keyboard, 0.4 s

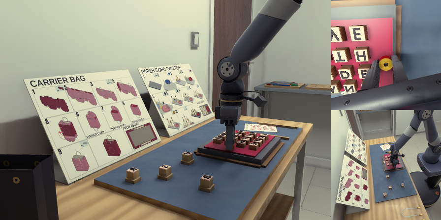R 190 277 823, 0 100 -1, -33 0 -94, 26. Base. Camera 337, 0 20 98, 100 1 0

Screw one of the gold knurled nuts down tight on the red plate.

> s1 q1 z15
